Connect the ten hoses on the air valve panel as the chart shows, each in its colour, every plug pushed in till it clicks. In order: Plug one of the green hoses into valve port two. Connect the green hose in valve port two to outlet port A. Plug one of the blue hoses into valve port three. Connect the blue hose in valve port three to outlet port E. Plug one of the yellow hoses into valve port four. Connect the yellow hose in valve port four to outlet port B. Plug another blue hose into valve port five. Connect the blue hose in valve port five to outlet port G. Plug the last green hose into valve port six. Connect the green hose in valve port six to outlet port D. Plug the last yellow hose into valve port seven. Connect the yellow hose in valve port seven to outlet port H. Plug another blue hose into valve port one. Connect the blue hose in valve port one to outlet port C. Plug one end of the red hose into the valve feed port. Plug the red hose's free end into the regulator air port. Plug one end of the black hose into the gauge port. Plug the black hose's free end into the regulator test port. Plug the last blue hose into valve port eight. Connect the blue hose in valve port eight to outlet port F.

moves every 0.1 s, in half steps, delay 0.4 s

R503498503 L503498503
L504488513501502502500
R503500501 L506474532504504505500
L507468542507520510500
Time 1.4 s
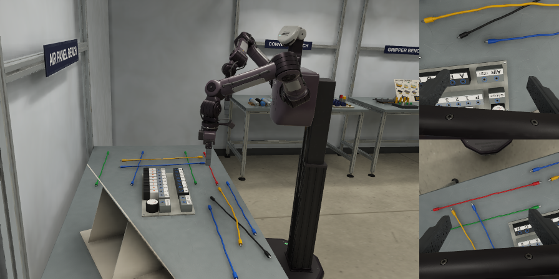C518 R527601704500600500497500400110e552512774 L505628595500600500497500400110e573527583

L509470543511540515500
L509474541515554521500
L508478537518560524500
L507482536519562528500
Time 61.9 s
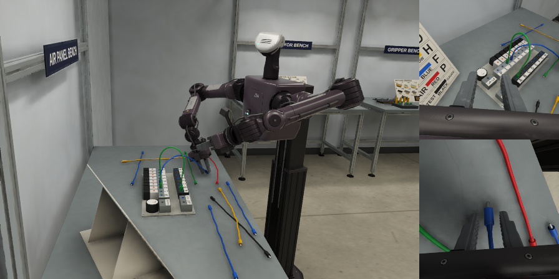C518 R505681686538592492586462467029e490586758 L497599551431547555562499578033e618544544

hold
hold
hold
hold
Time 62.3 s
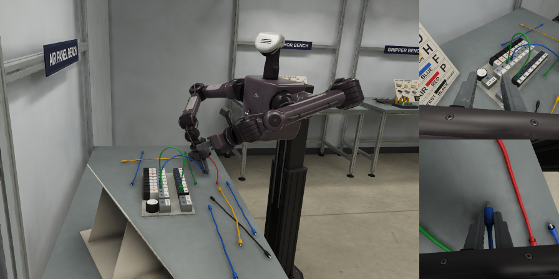C518 R505681686538592492586462467012e490586758 L497599551431547555562499578033e618544544

hold
R501502502
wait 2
R496484493
R490470480499502503500
R480468462497510516500
R474474450493520532500
R467480441488528543500
R463486442486534548500
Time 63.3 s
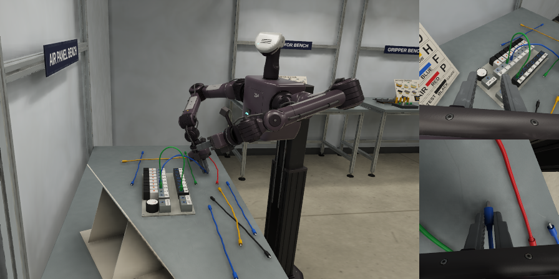C518 R504678685538592492586462467012e489585757 L497599551431547555562500578033e618544544

R462488445483538547500
R460488446481540546500e489512478
R459488448480540544500
R457486449480542542500
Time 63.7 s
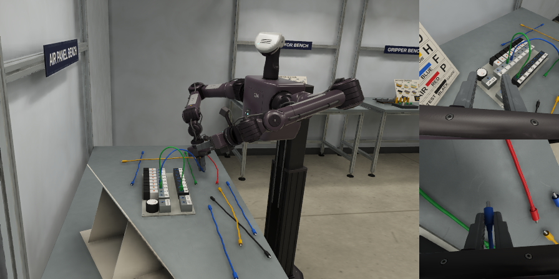C518 R498673673511598482587482454012e489585756 L497599551431547555562499578033e618544544

R458484452479544540500
R459484456480544538500
R466484467484536528500
R474486479490528520500
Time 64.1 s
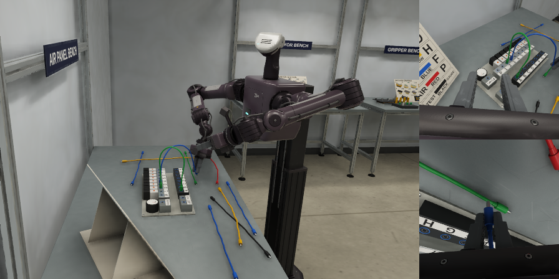C518 R488671661471591472572501430012e486590750 L497599551431547555562499578033e618544544

R476488484492524515500
R478488484490522516500e545594471
R481486485491522511500e577610491
R480486496494522502500e595608502
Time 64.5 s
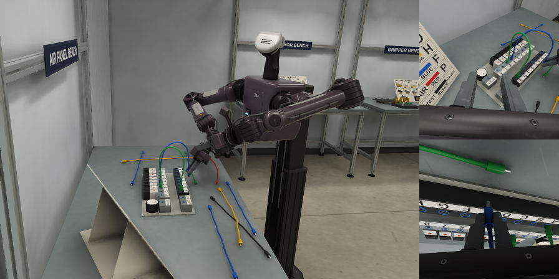C518 R480667652442577473547505412012e484602737 L497599551431547555562499578033e618544544

R478486505497522497500e588582500
R479488507497522497500e563552495
R480500508499516496500e529520497
R484510509501508496500e501500502
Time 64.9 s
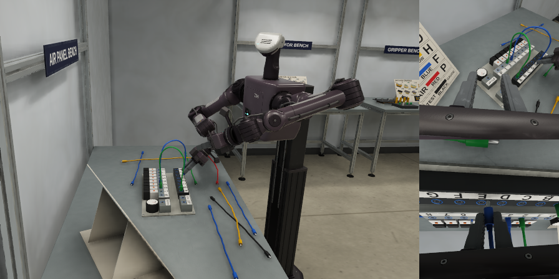C518 R475665648432570480531502405012e500625734 L497599551431547555562499578033e618544544

R492508507
R499502503499500498500
R501498502
hold
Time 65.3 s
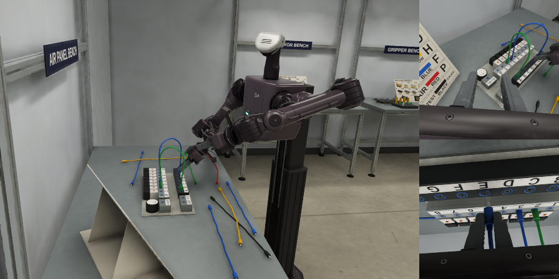C518 R470664649432572489517500401012e508632734 L497599551431547555562499578033e618544544

hold
R501504502
R501508502500498500500
R501508504e478480511
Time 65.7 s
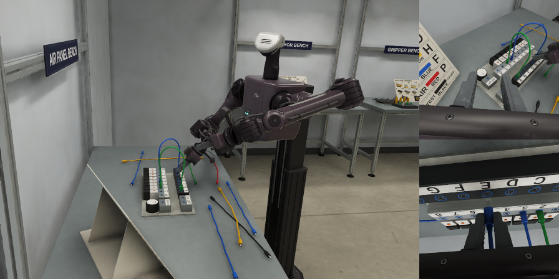C518 R469665649433573489516500401012e508631734 L497599551431547555562499578033e618544544

R499508504e483482512
R501508504e483482505
R501508502e482480503
R503508501e482482503
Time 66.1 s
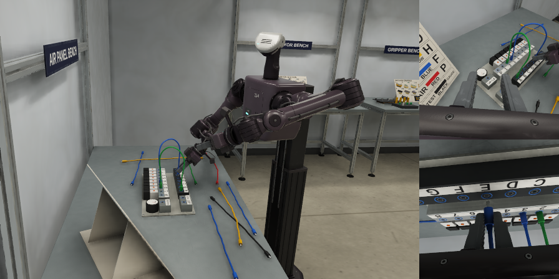C518 R469666649433573489517500401012e505629735 L497599551431547555562499578033e618544544

R501508502e484484503
R501508502e484484501
R503510501e483484499
R503512501e482484497
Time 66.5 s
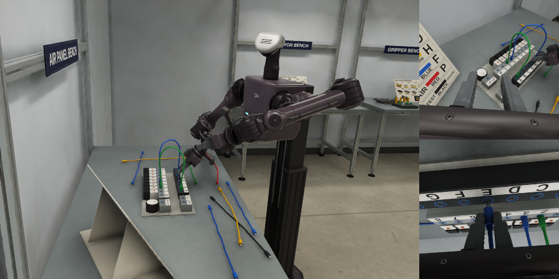C518 R469668649433573489517500401012e501625737 L497599551431547555562499578033e618544544

R501512502e486486496
R501514502e484484497
R501518502e482482497
R501518502e484484495
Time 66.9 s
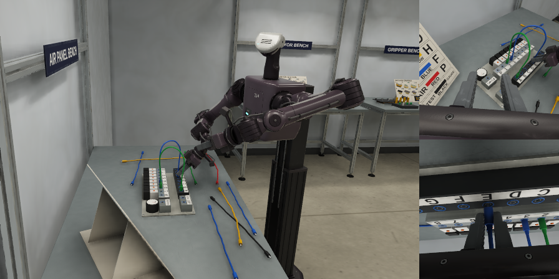C518 R469670649432573488517500401012e498622737 L497599551431547555562500578033e618544544

R501518502e486484494
R501522502e481480493
R501526502e484482495
R501522502e492492496
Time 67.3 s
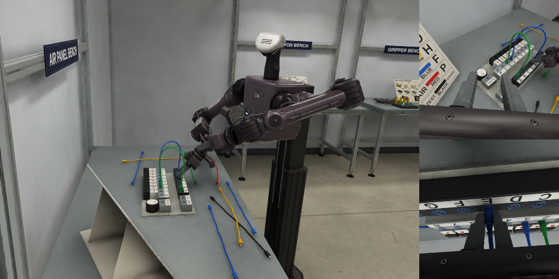C518 R469671649432573488517500401012e496619737 L497599551431547555562500578033e618544544

R501516502e501502497
R501512502e506506498
R501508502e506504498
Re499498498
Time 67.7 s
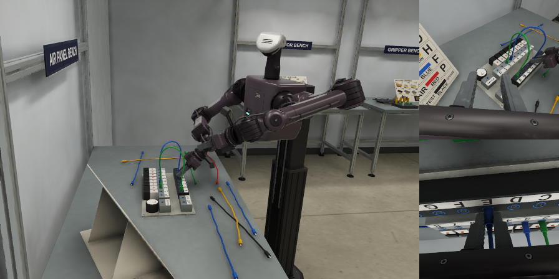C518 R469671649431572488517500401012e494618737 L498599551431547555562500578033e617544544

hold
hold
hold
R503502501
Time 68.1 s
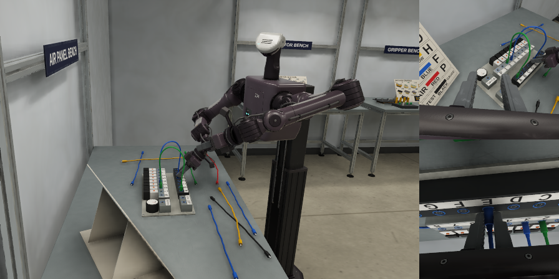C518 R469671649432573488517500401012e496620737 L497599551431547555562499578033e617544544

R501496502501500497514
R501496502499500498512
hold
R503496503500500500500
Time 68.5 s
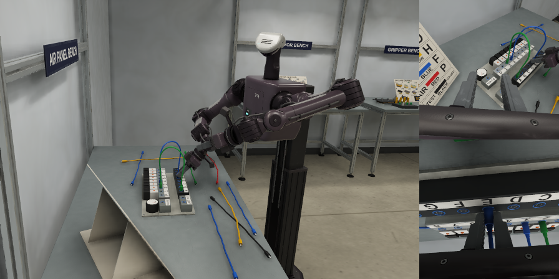C518 R469671649433573488517500401012e496620737 L497599551431547555562499578033e618544544

R505498503
R511488503
R520474504
R535460506
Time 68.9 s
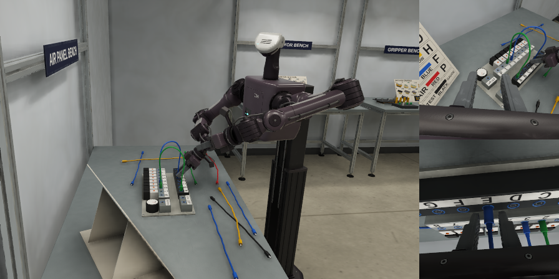C518 R469670649433573488517500401024e498622737 L497599551431547555562499578033e618544544

R542450512501498502500
R534456529505494503500
R518470545513488502500
R497490551528472504500e541506525
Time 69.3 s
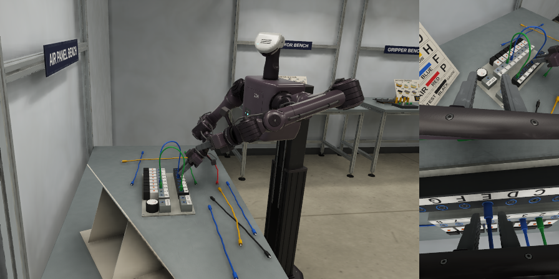C518 R473665650434574488517500402024e509631738 L497599551431547555562499578033e618544544

R480502550543456503500e525496528
R469506549549448501500e516490531
R463508549549446501500e513490529
R461506548547446502500e512490526
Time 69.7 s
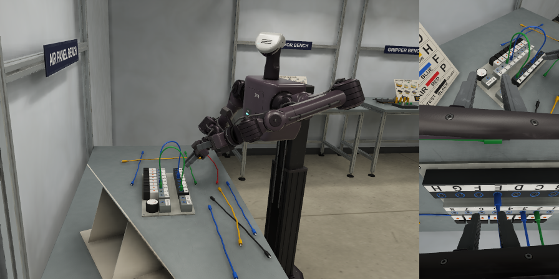C518 R477659658434574489529512405024e522636743 L497599551431547555562499578033e618544544

R456504547547446502500e511490522
R454502546545446503500e505486522
R450502547545444503497e491480524
R448500548543444503500e464456539
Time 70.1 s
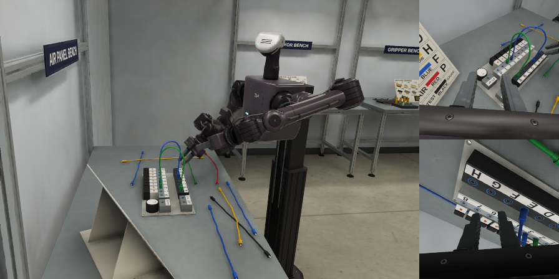C518 R469660668437577490563543435024e526634750 L497599551431547555562499578033e618544544

R445500546542444506500e445426557
R444500549542442506500e448412562
R442498550542442506500e461412556
R442498550540442508500e478418549
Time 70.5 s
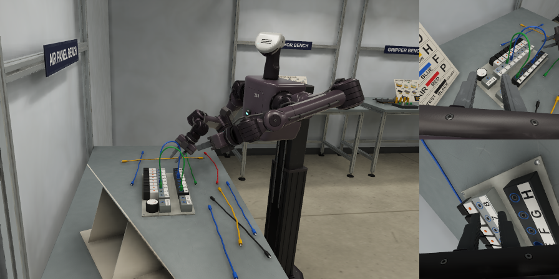C518 R458661678440579491579559484021e523628756 L497599551431547555562499578033e618544544

R440498550538440509500e490428541
R438498551539440511500e494436533
R436496551538440513500
R435498552538440515500
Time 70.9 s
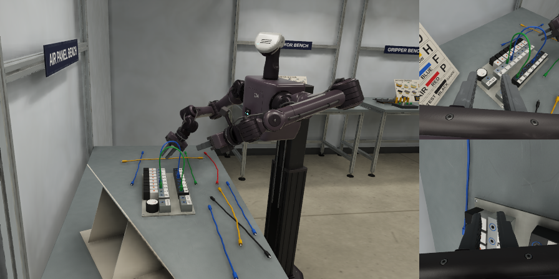C518 R445661689440579490571559538021e515609769 L497599551431547555562500578033e618544544

R433500553537442518500
R433502554538442520500
R433504554538442520500
R432508557538444522500
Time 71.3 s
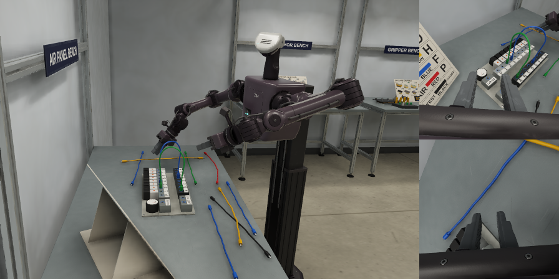C518 R430661700438577485538546580021e514595775 L497599551431547555562500578033e618544544

R432510557537446524500
R436518551532454523500
R444522543527466519500
R461526529516482510500
